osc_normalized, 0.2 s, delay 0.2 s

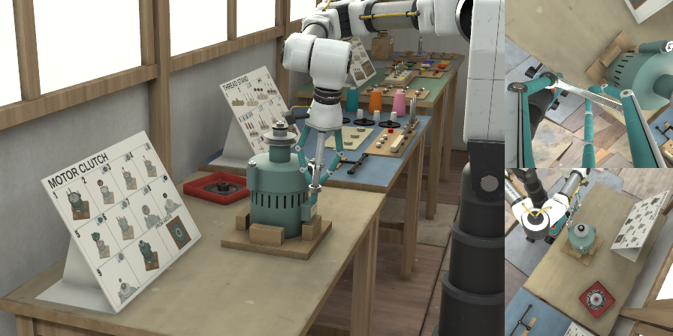R 361 -61 198, 12 -18 -98, 15 -97 20, 38, tips 0 -66 200, 6 2 199, -4 2 198. Base. Camera 59 1417 696, 28 -91 -29, -96 -29 1

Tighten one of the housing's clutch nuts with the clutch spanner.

[0.031, 0.001, 0.000, 0.001, 0.001, -0.007, 0.72, 0.000, 0.013, -0.004, 0.000, 0.000, 0.000, 0.000, 0.000, 0.000, 0.000, 0.000, 0.000]
